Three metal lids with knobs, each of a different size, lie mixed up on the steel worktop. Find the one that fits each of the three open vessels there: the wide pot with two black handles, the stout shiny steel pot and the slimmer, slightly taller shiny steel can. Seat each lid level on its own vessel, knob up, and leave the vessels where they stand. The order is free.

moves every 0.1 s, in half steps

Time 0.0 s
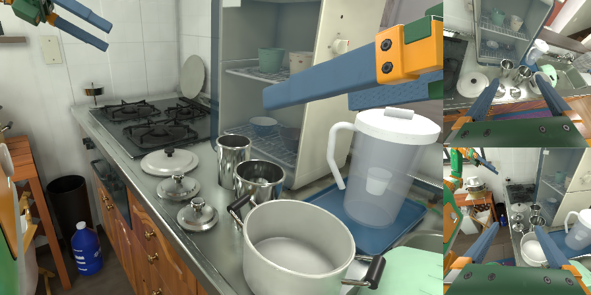C525 R521518305462541583592510537080e519526224 L448512390584551518543456421080e380527363

R498502496 L499502497500500500478
L495522504502498501500
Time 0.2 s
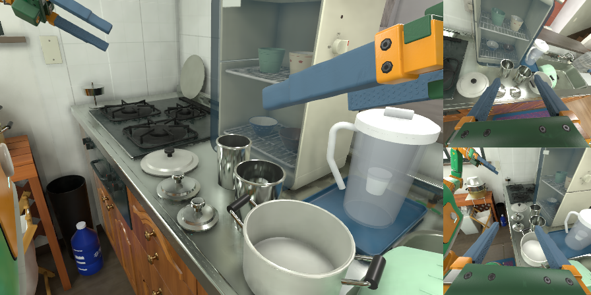C525 R521518305462541583592510537080e519526224 L448513391584551518543456421064e380527363

L490554513507492504500
L490578522509488508500
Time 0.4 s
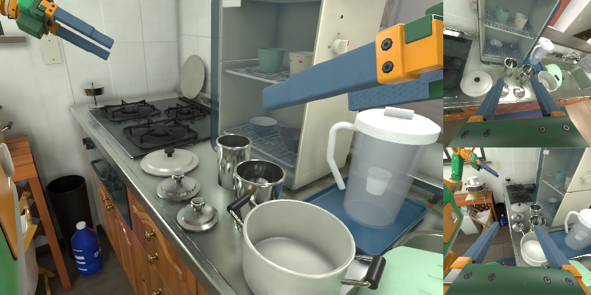C525 R521518305462541583592510537080e519526224 L447520393583552523547460421058e378531360

L488592530510486510500
L491600536510484510500
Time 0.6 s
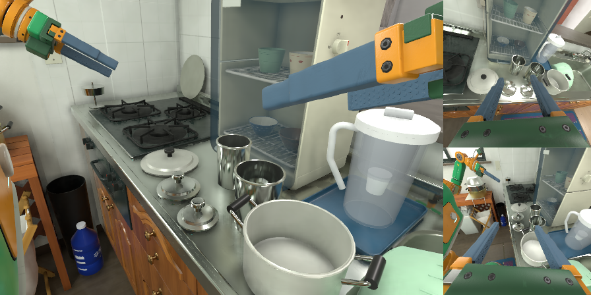C525 R521518305462541583592510537080e519526224 L446531397579554529552464423058e377536355

L495600541512484511500
L499598546512482511500e493522468
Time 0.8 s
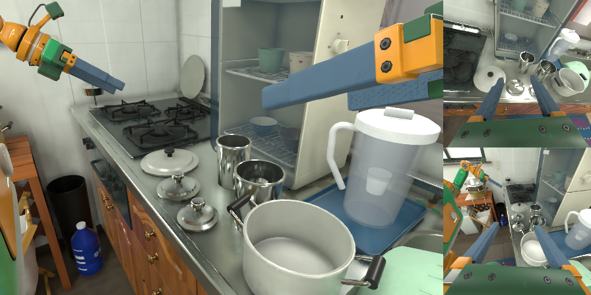C525 R521518305462541583592510537080e519526224 L446542401575555536558470424058e376541351

L503596550512482511500e494514478
L509592553512482511500
